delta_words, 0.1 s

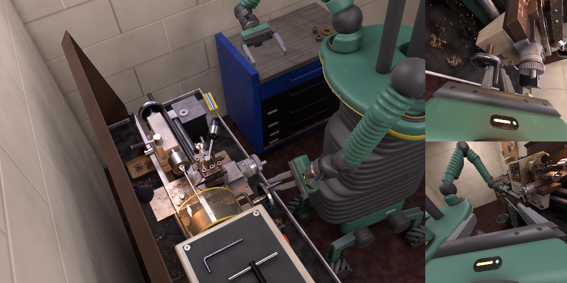R 77 928 1223, 30 19 -94, -95 8 -29, 110. L 45 1104 780, -79 58 19, -31 -65 69, 17. Base. Camera 2068, -10 74 66, 99 14 0

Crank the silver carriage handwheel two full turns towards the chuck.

R right 1 near 2 tipaway 0 L right 15 down 16 near 31 tipnear 1 ccw 1 close 17 B500500500
